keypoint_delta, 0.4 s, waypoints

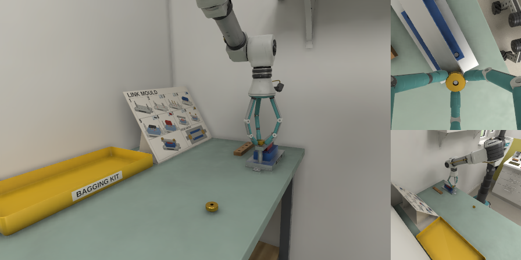R 208 214 752, 0 100 0, -2 0 -100, 26, tips 0 -20 199, 16 10 199, -17 9 199. Base. Camera 309, -1 22 98, 100 4 0

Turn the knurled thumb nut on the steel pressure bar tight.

R500500500458500485543499516t500498500i503501500m499502500 B500499500
